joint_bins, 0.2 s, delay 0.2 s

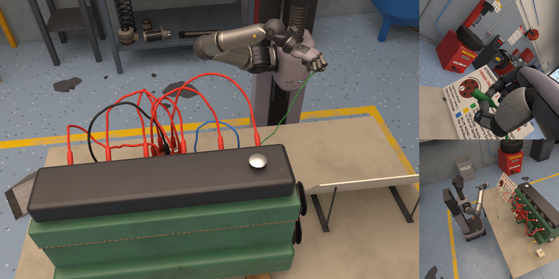R joints 147 58 80 111 -59 -52 24, 411 -30 347, 22 40 -89, 69 58 43, 2, tips 15 28 90, 15 46 92, 6 38 53, -8 37 47. Torso joints 528. Base. Camera 1388 -459 1102, -69 4 -72, 10 99 -4

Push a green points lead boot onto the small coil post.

118 132 137 126 142 129 89 0 128 128 128 128 128 128 128 128 128 128 128 128 128 128 128 128
